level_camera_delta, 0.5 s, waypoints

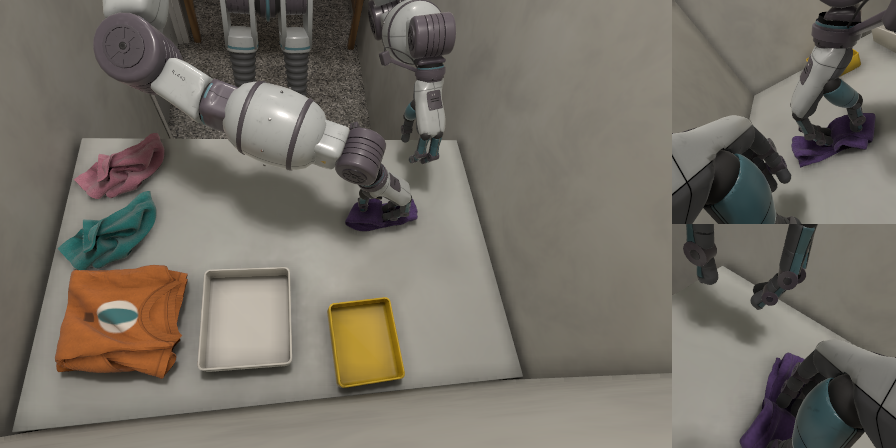R 205 786 415, -13 99 0, 99 13 -3, 39, tips 21 28 153, 30 88 155, 6 88 154. L 285 708 556, 0 100 0, -35 0 94, 42, tips 21 -27 153, 30 -89 155, 6 -89 155. Base. Camera 822, 12 90 42, 99 -13 0

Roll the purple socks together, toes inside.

R501504500500500499499t500501500i500499500m500499500 L500500500500500500501t500500500 B500500500
